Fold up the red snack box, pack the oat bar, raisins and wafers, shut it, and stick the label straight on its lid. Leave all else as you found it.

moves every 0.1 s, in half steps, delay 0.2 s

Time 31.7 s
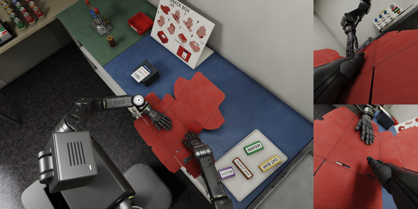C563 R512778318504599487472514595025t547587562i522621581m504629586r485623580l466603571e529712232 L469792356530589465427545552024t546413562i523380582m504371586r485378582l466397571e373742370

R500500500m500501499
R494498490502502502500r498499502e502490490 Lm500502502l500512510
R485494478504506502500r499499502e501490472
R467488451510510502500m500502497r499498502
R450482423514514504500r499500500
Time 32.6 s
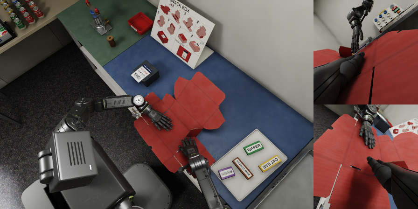C563 R506776307501600494478506597025t547587562i522621581m504628587r483622582l466603571e528710218 L469792357530589465427545552024t546413562i523380582m504371586r485378582l466397571e373742370

R441528402512470504500 L492498488
R418524420508472502500m500502497 L490488486m500501501
R396522435506480500500 L492480488502502510500m500499499
R379520447504486498500 L494476494504506506500
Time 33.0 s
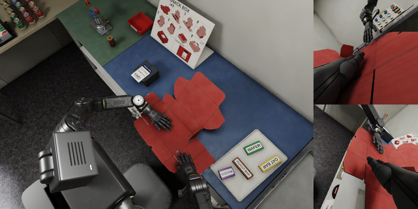C563 R500779288498600504465496594025t547587562i522621581m504629586r485621582l466603571e521705200 L469791356529589465427544552024t546413562i523380582m503373587r484380584l465398573e372741370

R369520456504492494500m500501498 L506482516508516502500r502505504l502505504
R367522466504496492500m500501498 L519492541510528496500m500499499l502502501
R386546487504500492500m500501498 L532498559512538490500r501495495l502498498
R418576510 L540502565512542488500r500492493l501492493
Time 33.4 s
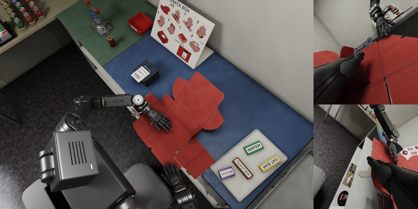C563 R482783278499600507456493590024t547587562i522621581m504628587r485621582l466603571e517707194 L468788355526590465427542555024t546413562i523380582m503372586r484388591l466407581e372739372

R463584543e490588554 L534518553510534490500r500492493l500492493
R502570572e508570574 L523536535506524494500r500495495l499494495
R524524587502500500500e524538577 L510544516l499497497
R526476585 L502538506l499498498
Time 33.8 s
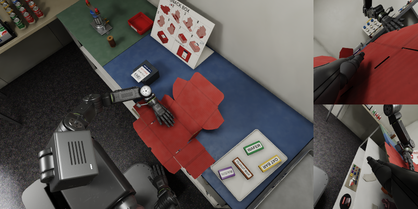C563 R467793279502600508456494590024t547587562i522621581m504627589r485621582l466603571e513721197 L474788365524591466443542571024t547413562i523380582m503371586r485381585l467401575e386740374

R516432572 L498526502
R504406560498500504500l501500500 Li500502502
R508400560494502510500 Li501503503m503502503l501501501
R516404566490504516500 Lt501501502m503503503r502503504
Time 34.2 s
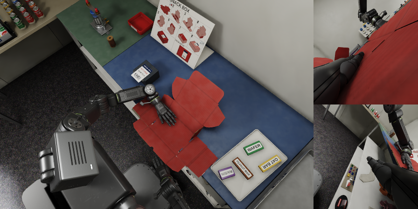C563 R470793292502600509456493590024t547587562i522621581m504627589r485621582l466603571e517725208 L476793368524590465448543574026t546412561i521378579m502369583r484376579l466396570e393741372

R532424573486508514500 Li501502503m503502503
R546444575482512507500l499500500 Li502502503m503503503r502504505l501502502
R552474572478518501500l497501498 Lt501502502i502503504m503504505r502504504
R550500563476522497500l495502497 Lt501502503i502505506r502504505
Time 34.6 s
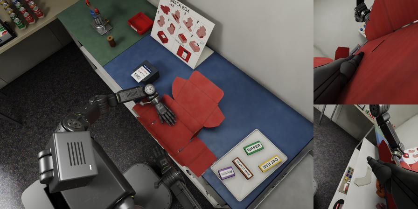C563 R473779302496600505459494591024t547587562i522621581m504627589r485621582l469602573e523721217 L476793368524590465448543574026t546412561i522377578m503368582r484376579l466396570e393741372

R539514545480520495500l493503497 L496518496504502502500m502506506r503505506
R525518527486514496500l493503496e503502538 Lm502506507
R516516514492510498500r497500500 Li502505506m502506507r503505506l500502503
Rr496500501l494499500 L496518496r503505506
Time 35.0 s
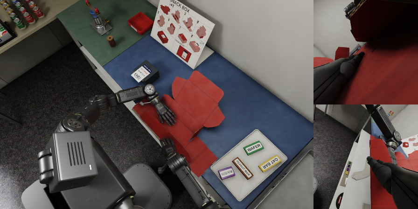C563 R480776312496600494468505595024t547587562i522621581m504627589r489622582l470603572e526720229 L476793368524590465447543574026t547412562i522378579m503369583r484377580l467396570e393741372

Rr494499502l493501497 Lt502502502m504506507r503505506
Rr492499502 Li503504504r503505505
Rm498503496r491499501 Lm504506506
Rr490499501l491501497 Li503504505
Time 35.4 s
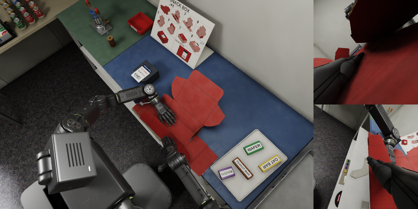C563 R481777313497600494470505595024t547587562i522621581m505627589r492623581l471603572e526720230 L476793368525590464447544573025t546412563i521378580m502370584r484377581l466397571e393741372

R510508502490504502500m498503495r489499501l491501497 Lt503502501i504505506m505506506r504506506l501501502
R512504496492500502500m498503495r489498502l490501496 Li504505505m505507507
R516500486496494502500m498503494r489499501l490500496 Li503507507
R523492469500484504500m498503494r488498501l490497499 Li503507506r504506507l501504504
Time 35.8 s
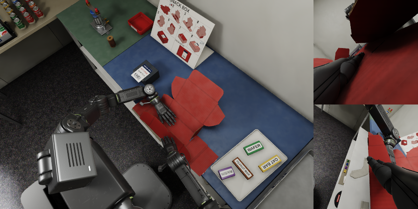C563 R481777313497600495470504595024t547587562i522621581m504627589r491623581l471604572e526720229 L476793368525590464447544573025t546412563i522379581m503370584r484378581l466397571e393741372

R524488445506478504500m500503496r489498500l489499496 Li503505505l501502501
R520494417510478502500r490498500 Li503506505m504507507l501503503
R517510394512482500500m501499501r494499499 Ll500501501
R519530385510488498500r502502497l498499499 Li502506506m503508508r502507507l500502502
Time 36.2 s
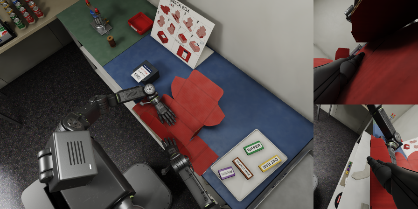C563 R483776309497600496461502592025t547587562i522621581m502630584r482621583l462603569e527717224 L476793368525590464447544573025t547413563i523379581m504371585r486378581l467397572e393741372

R531544387506492498500r506504497l499499500 Li501504505l499501501
R543548399502490498500r506504496l500499501
R560538422498490498500r505503496l502499503 Li501505506m503508509
R581514458494488498500r503501499 Lt501501501i501506506r502507507
